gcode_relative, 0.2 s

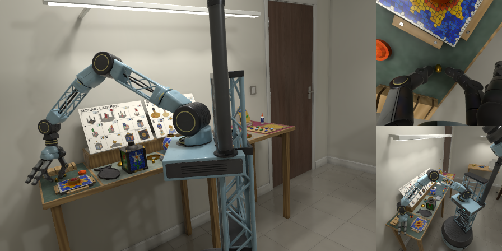R 832 -156 28, 4 8 -100, 49 87 9, 27, tips 0 -26 176, 30 124 157, 0 24 178, -30 125 157. Base. Camera 20 1085 502, 5 -98 -20, -100 -4 -9

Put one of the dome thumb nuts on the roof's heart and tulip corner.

G91 G1 X0.1 Y0.2 Z-1.7 A0.0 B0.0 C0.0 S27.7
M100 (thumb) 0.0 1.3 -0.1
